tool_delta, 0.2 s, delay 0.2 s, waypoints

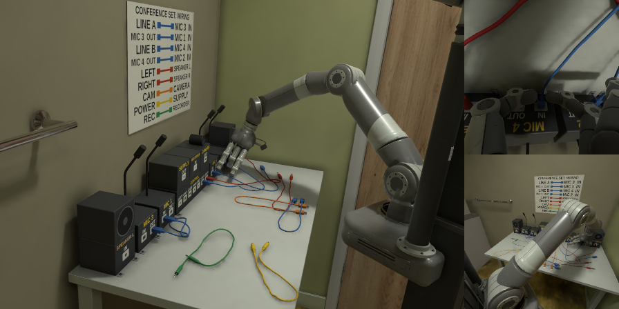R 32 543 1549, -36 93 -1, -21 -9 -97, 14, tips 0 -20 158, 30 119 161, 0 17 160, -30 104 172. Camera 574, 2 30 95, 100 -7 0

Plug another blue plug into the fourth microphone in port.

R498506501499500499488t500506500i500505495m500493500r500521485
